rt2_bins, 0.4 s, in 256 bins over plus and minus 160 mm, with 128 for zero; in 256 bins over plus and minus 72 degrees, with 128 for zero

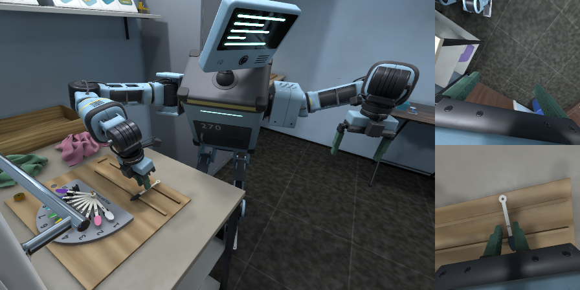R 479 -204 48, -20 8 -98, 37 93 0, 22. L 391 436 231, 0 0 -100, 0 100 0, 110. Base. Camera 1006 107 548, -86 -12 -50, -17 98 7

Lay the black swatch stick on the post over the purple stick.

0 129 128 116 128 127 127 216 128 128 128 128 128 128 0 128 128 128
